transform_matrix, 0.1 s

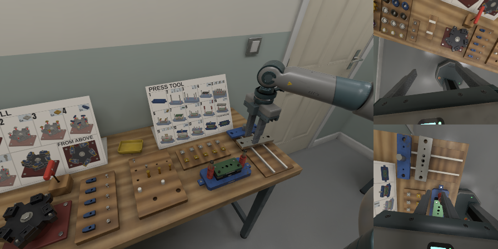R 506 -478 965, 0 1 -100, -100 4 0, 35. L 391 401 1126, 0 0 -100, 41 -91 0, 128. Base. Camera 133 -34 1422, 73 -31 -61, -39 -92 0
right matrix: -0.044 -0.999 -0.003 0.506 -0.999 0.044 0.006 -0.478 -0.005 0.003 -1.000 0.965; gripper: 0.035
left matrix: 0.912 0.409 -0.004 0.391 0.409 -0.912 0.000 0.401 -0.003 -0.002 -1.000 1.126; gripper: 0.128
base: 0.000 0.000 0.000

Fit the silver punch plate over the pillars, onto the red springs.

right matrix: -0.066 -0.998 -0.001 0.537 -0.998 0.066 0.000 -0.527 0.000 0.001 -1.000 0.940; gripper: 0.065
left matrix: 0.912 0.409 -0.004 0.391 0.409 -0.912 0.001 0.401 -0.003 -0.002 -1.000 1.126
